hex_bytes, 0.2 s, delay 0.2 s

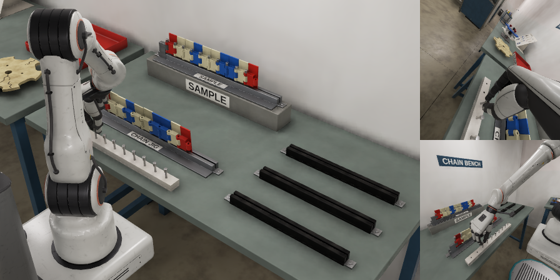R -379 1025 1461, 8 99 7, -68 0 73, 0, tips 21 50 177, 23 78 179, 9 62 96, -14 57 86, -30 57 77. Base. Camera 1097, -1 60 80, 100 2 0

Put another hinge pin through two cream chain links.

71085573880B7C57FFFFF8008008008008008008008027EE7F48067EF7FA8047F2800800800
